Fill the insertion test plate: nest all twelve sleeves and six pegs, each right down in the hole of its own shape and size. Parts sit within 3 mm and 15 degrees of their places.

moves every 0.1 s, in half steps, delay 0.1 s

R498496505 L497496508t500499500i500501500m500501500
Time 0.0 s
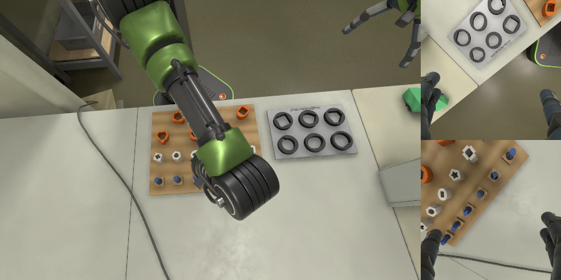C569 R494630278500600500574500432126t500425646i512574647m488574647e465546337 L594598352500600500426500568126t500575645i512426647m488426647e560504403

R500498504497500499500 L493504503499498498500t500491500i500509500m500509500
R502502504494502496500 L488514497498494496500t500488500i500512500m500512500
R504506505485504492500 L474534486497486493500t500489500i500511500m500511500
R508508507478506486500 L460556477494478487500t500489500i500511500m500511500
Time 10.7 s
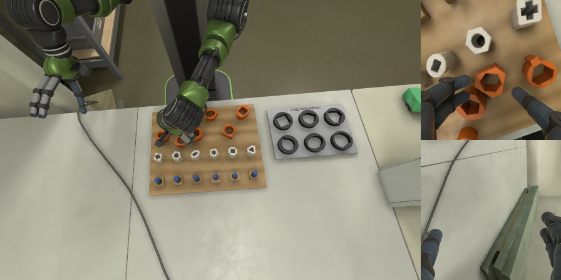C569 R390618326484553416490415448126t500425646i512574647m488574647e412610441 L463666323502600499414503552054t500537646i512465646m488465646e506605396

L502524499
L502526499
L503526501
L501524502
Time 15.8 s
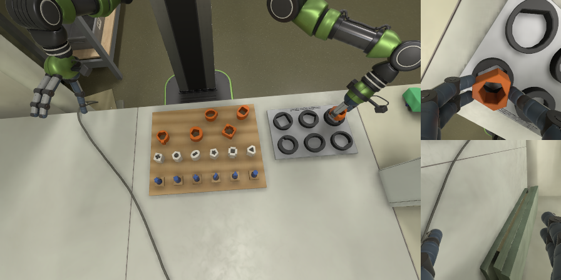C569 R391618326484553416490415448126t500425646i512574647m488574647e412610441 L606666344501600502416502446040t500529645i512471647m488472647e551603405

hold
hold
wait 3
L497496499
hold
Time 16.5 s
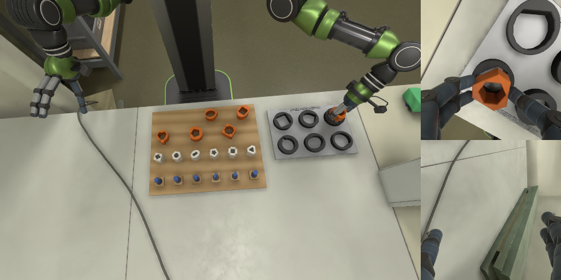C569 R391618326484553416490415448126t500425646i512574647m488574647e412610441 L606666344502600501416502446040t500529645i512471647m488472647e551603405

hold
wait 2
L499502503501498497500
L499504503503496496500
L497506504
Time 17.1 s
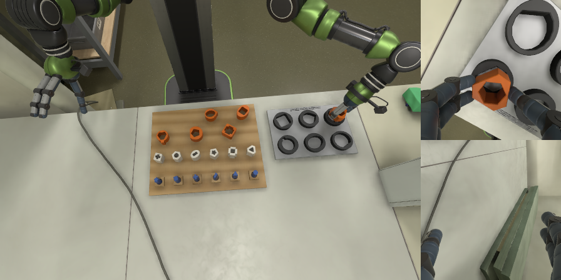C569 R391618326484553416490415448126t500425646i512574647m488574647e412610441 L606666343502600501416502446040t500529645i512471647m488472647e551603405

L498506501
L498506501
L498506501
L499508503
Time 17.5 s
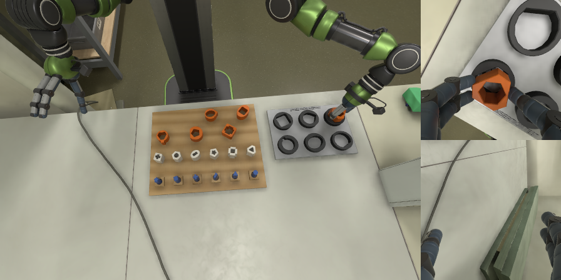C569 R391618326484553416490415448126t500425646i512574647m488574647e412610441 L605667343503600503417504444040t500529645i512471647m488472647e550603405

L499510503
L499512503t500486497i500514496m500514496
L498510501
L498506501
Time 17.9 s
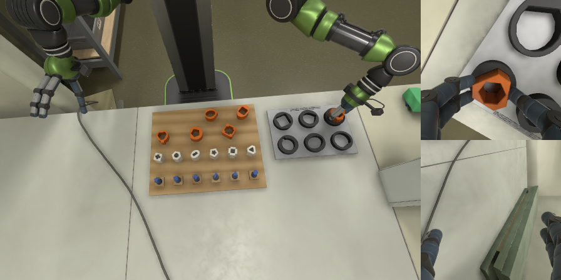C569 R391618326484553416490415448126t500425646i512574647m488574647e412610441 L606669344503600503417504444040t500529645i512471647m488472647e551603405

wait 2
Lt500488497i500510497m500510497
Lt500496499i500503499m500503499
Lt500501500i500499500m500499500
Lt500502500i500498500m500498500
Lt500504500i500497500m500497500
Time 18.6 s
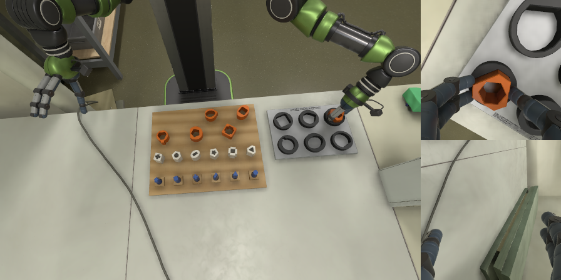C569 R391618326484553416490415448126t500425646i512574647m488574647e412610441 L606670343503600502417504444042t500530645i512471646m488471646e551603405

Lt500505500i500496500m500496500
Lt500506500i500496500m500496500
Lt500506501
L498496501t500502500
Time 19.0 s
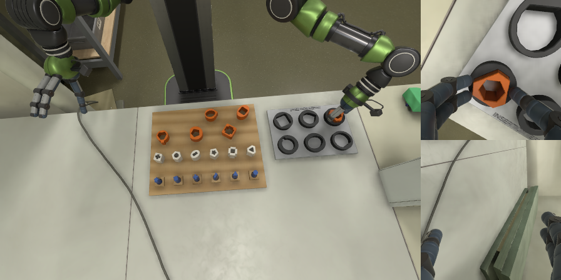C569 R391618326484553416490415448126t500425646i512574647m488574647e412610441 L605670343503600502417504444050t500534645i512467646m488467646e551603405

L499484503
L494472501t500499500
L468468497500496500500
L433470494500492500500
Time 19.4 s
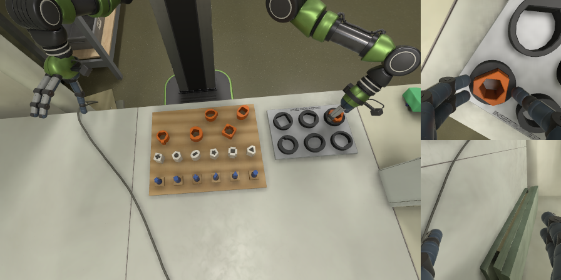C569 R391618326484553416490415448126t500425646i512574647m488574647e412610441 L605669343503600502417504444054t500536645i512465646m488466646e550603405

L400480489500488500500t500496500i500503500m500503500
L380486488500486500500t500500501i500500501m500500501
L372494487500484500500t500495500i500504500m500504500
L370496486498484501500t500501500i500499500m500499500
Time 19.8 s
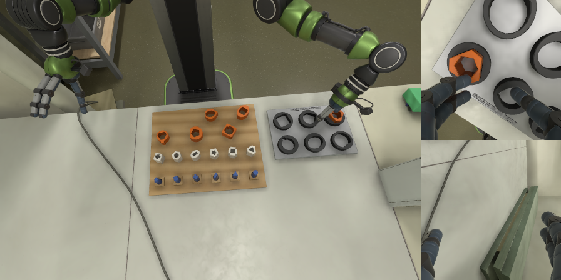C569 R391618326484553416490415448126t500425646i512574647m488574647e412610441 L591665342503600503420504440051t500534645i512467647m488467647e540607409

L368498487498484501500i500500499
L368498487498484501500t500502500i500499500m500499500
L369500489498484501500
L371500488498484501500
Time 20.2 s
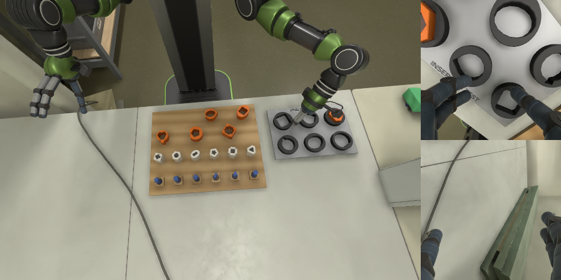C569 R391618326484553416490415448126t500425646i512574647m488574647e412610441 L569664339503600503427504432051t500535645i512467646m488466647e528611418

L371500488499484503500
L370498486499484503500
L370500486499484503500
L370500486498484501500
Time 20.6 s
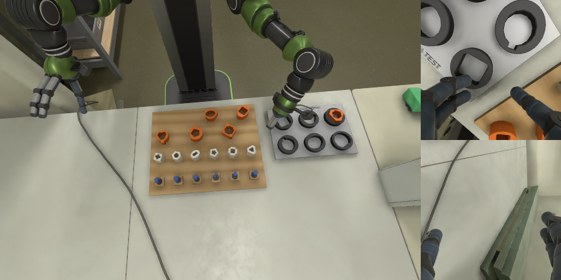C569 R391618326484553416490415448126t500425646i512574647m488574647e412610441 L547665336503600503434504425051t500535646i512466647m488466647e520612426

L370500486498484501500
L371500488498484501500
L380500488498486501500
L391502489499488503500
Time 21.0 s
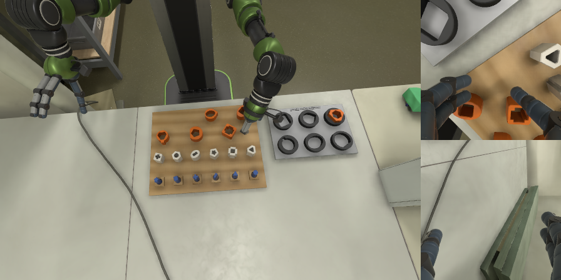C569 R391618326484553416490415448126t500425646i512574647m488574647e412610441 L524665333503600503441504419051t500535646i512466647m488466647e519612431

L417504493499490503500
L442506494
L469504499498496501500
L487502500
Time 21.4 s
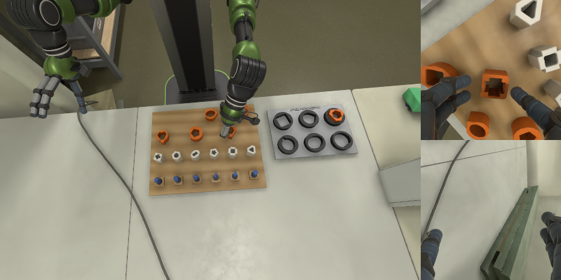C569 R390618326484553416490415448126t500425646i512574647m488574647e412610441 L508665331502600503446504416051t500535646i512466647m488466647e519612431

hold
hold
hold
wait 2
L502500504
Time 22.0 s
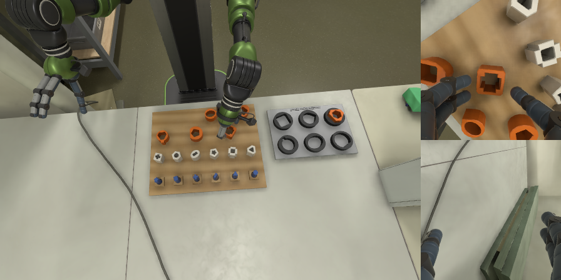C569 R391618326484553416490415448126t500425646i512574647m488574647e412610441 L507666331502600503447503415051t500535646i512466647m488466647e519612431

hold
hold
hold
L501506502
L503514501
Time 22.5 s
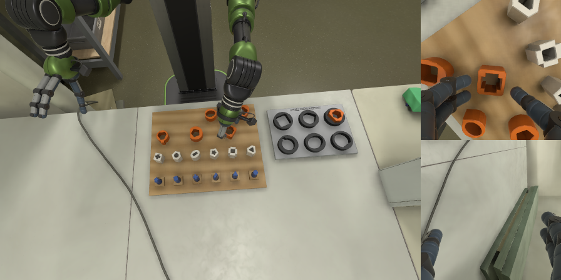C569 R391618326484553416490415448126t500425646i512574647m488574647e412610441 L507666331502600502447503415051t500535646i512466647m488466647e519612431

L503522501
L501526502
L499526503
L499522503
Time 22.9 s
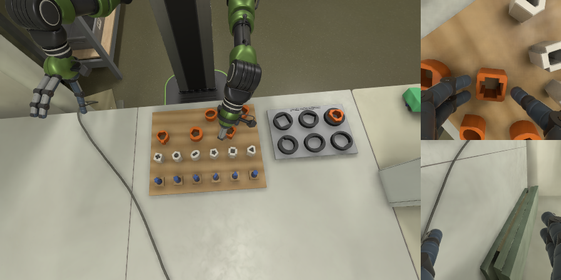C569 R391618326484553416490415448126t500425646i512574647m488574647e412610441 L507670331502600503447503415051t500535646i512466647m488466647e519612431

L501514502
L501506502498498501500
hold
Lt500496500i500504500m500504500
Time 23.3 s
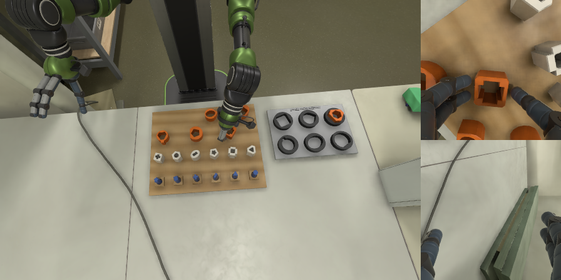C569 R391618326484553416490415448126t500425646i512574647m488574647e412610441 L507672331502600502447503415051t500535646i512466647m488466647e519612431

Lt500495500i500505500m500505500
Lt500495500i500505500m500505500
Lt500495500i500505500m500505500
Lt500495500i500505500m500505500
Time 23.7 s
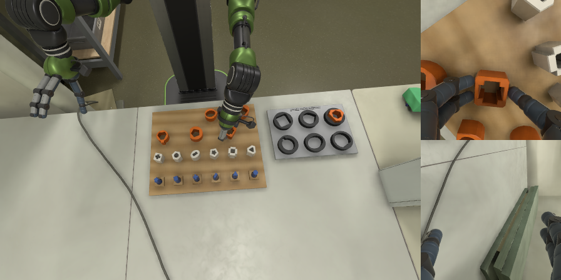C569 R391618326484553416490415448126t500425646i512574647m488574647e412610441 L507672331501600502448502415041t500530646i512472647m488472647e519612431

Lt500499500i500505500m500505500
Lt500496499i500503499m500503499
Lt500490497i500507498m500507498
Lt500483495i500511497m500511497
Lt500483495i500512497m500512497
L501496502t500483495i500513497m500513497
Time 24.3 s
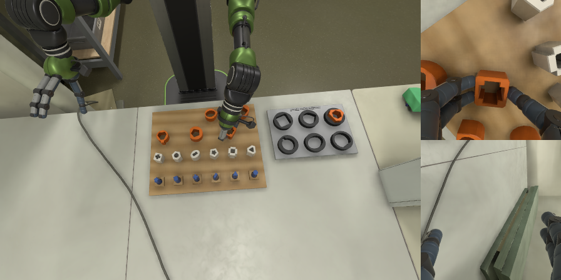C569 R391618326484553416490415448126t500425646i512574647m488574647e412610441 L507673331501600502448502415037t500528645i512473647m488473647e519612431

L501486502500502500500
L505472502500506500500
L525454506500514500500
L552444511500524500500
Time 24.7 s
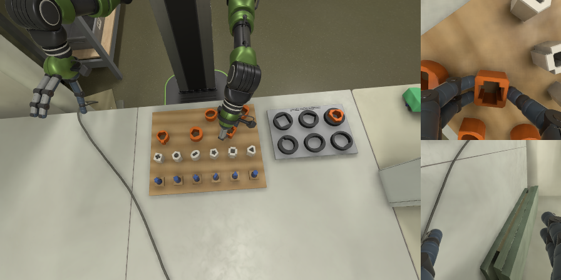C569 R391618326484553416490415448126t500425646i512574647m488574647e412610441 L507671331501600502447503415037t500527645i512473647m488473647e519612431

L585450517500532500500
L610466521500538500500
L624484524500540500500
L628492524500542500500
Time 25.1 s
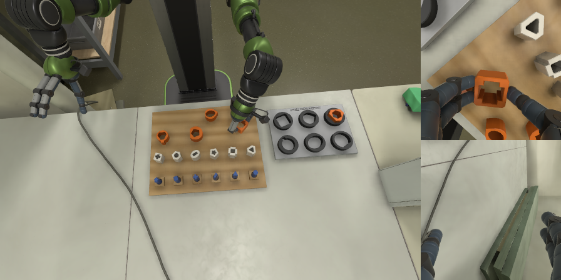C569 R390618326484553416490415448126t500425646i512574647m488574647e412610441 L519663334502600502434502425037t500527645i512473647m488473647e519612431

L630498523502542499500
L630500523502542499500
L621504523502538499500
L608508522502534499500
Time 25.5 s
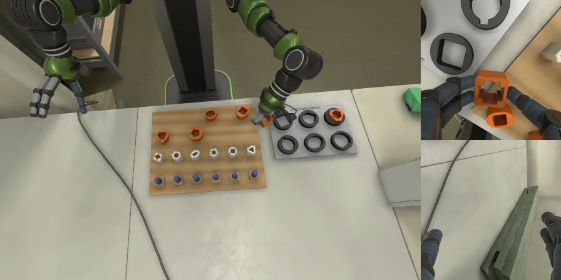C569 R391618326484553416490415448126t500425646i512574647m488574647e412610441 L541662337502600501417502444037t500527645i512473647m488473647e520612426

L578516516502526499500
L549520510502518499500
L522516505
hold
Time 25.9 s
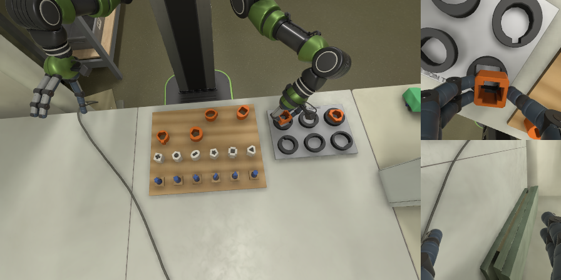C569 R391618326484553416490415448126t500425646i512574647m488574647e412610441 L557665340502600501409502459037t500527645i512473647m488473647e525611420

hold
hold
L501504502500500496500
L501508502
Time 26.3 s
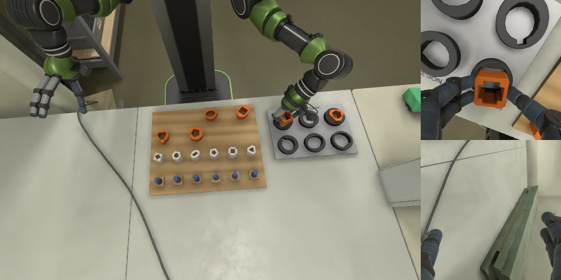C569 R391618326484553416490415448126t500425646i512574647m488574647e412610441 L558666341502600502408503460037t500527645i512473647m488473647e526611419

L500510500500500496500
L498508501
L498506501
L499506503
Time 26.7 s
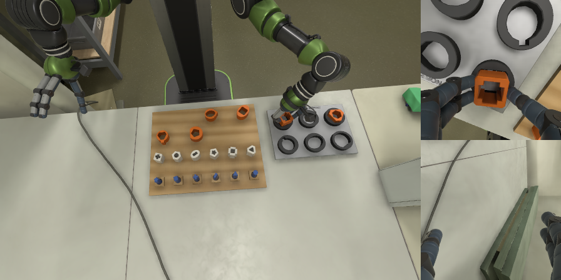C569 R391618326484553416490415448126t500425646i512574647m488574647e412610441 L558667340504600502408505460037t500527645i512473647m488473647e525611419

L501510502
L501512502
L501514502
L501512502
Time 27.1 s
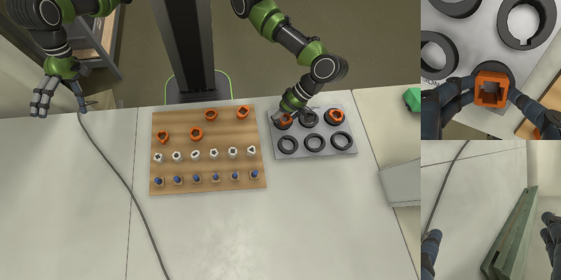C569 R391618326484553416490415448126t500425646i512574647m488574647e412610441 L558669340504600502408505460037t500527645i512473647m488473647e525611419

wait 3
Lt500492498i500507498m500507498
Lt500501500i500501500m500501500
Lt500502500i500498500m500498500
Lt500503500i500497500m500497500
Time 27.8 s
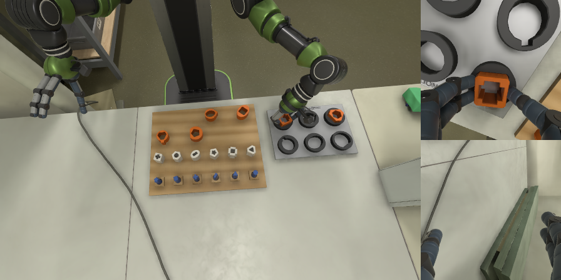C569 R391618326484553416490415448126t500425646i512574647m488574647e412610441 L558670340504600501408504460039t500528645i512473647m488473647e525611419

Lt500503500i500496500m500496500
Lt500505501i500495500m500495500
Lt500506501
L498502501t500507501i500498500m500498500
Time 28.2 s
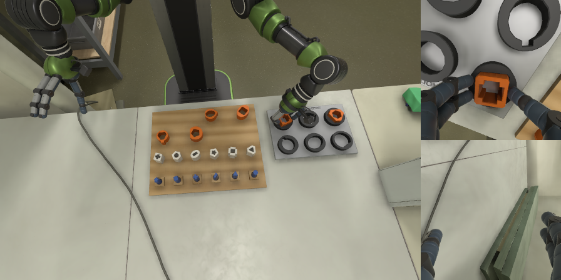C569 R391618326484553416490415448126t500425646i512574647m488574647e412610441 L558670341504600501408504460045t500530645i512468647m488468647e525611419

Lt500507501
Lt500506501
L498494501t500503501
L499480503t500500501
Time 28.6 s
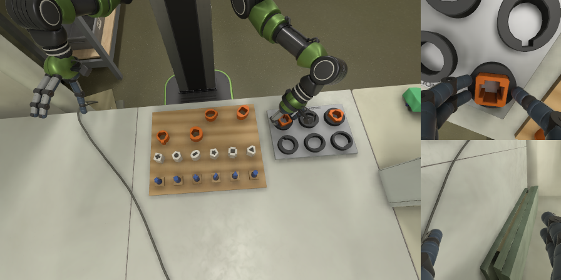C569 R391618326484553416490415448126t500425646i512574647m488574647e412610441 L558671340504600502408505460052t500537646i512467647m488467647e525611419

L480470500500504500500t500499500
L448468498500508500500t500498500
L411474493500512500500t500498499
L385484490500516500500
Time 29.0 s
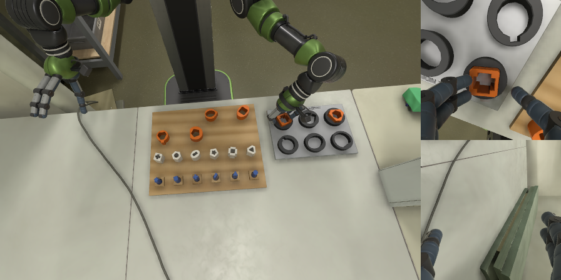C569 R391618326484553416490415448126t500425646i512574647m488574647e412610441 L553666340504600502407505463051t500536646i512467647m488467647e524611420

L371492488501518502500
L366496488499518503500
L366498488499518503500
L367500490499518503500
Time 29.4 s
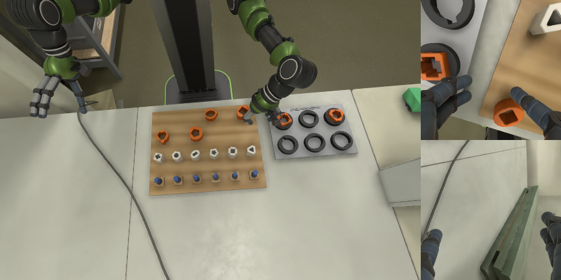C569 R391618326484553416490415448126t500425646i512574647m488574647e412610441 L531665337505600501404505472050t500534645i512467647m488467647e521612424

L366500488499518503500
L366500488499518503500
L366498488499518503500
L366498488499518503500
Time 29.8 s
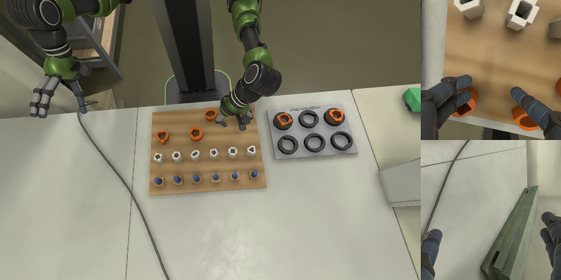C569 R391618326484553416490415448126t500425646i512574647m488574647e412610441 L509665335505600501402505483050t500534645i512467647m488467647e519612424

L366498488499518503500
L366500488499518503500
L365498486499518503500
L365500486499518503500
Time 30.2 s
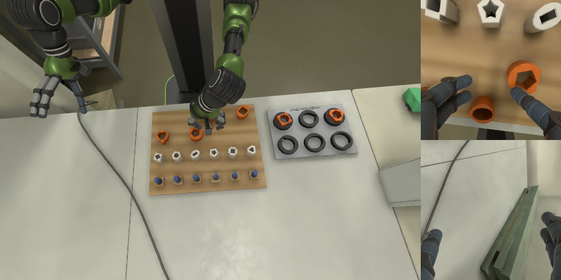C569 R391618326484553416490415448126t500425646i512574647m488574647e412610441 L486665332504600500400504494050t500534645i512467647m488467647e517612419

L365498486499518503500
L365498486499518503500
L371500488501518502500
L380500488501518502500
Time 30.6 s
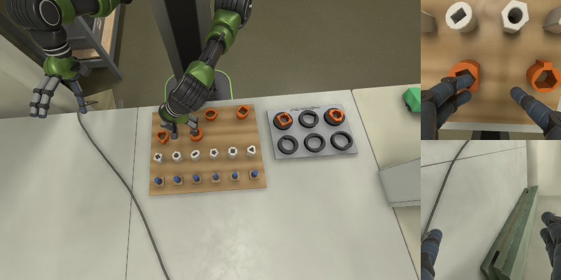C569 R390618326484553416490415448126t500425646i512574647m488574647e412610441 L462665330504600500400504505050t500534645i512467647m488467647e512610410

L401502491499514503500
L426504493499510503500
L454506497499506503500
hold
